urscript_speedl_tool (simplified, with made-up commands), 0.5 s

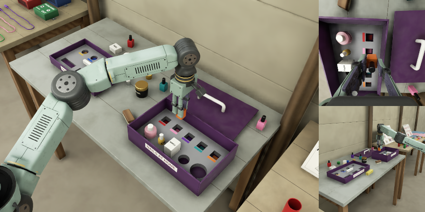R 88 785 757, 0 100 0, 67 0 74, 27. Base. Camera 914, 1 71 70, 100 -1 0

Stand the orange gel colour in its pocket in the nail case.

speedl(in_tool([-0.220, -0.022, 0.045, 0.01, 0.01, 0.05]), a=5)
rq_move(209)
set_base([0.000, 0.000, 0.000])
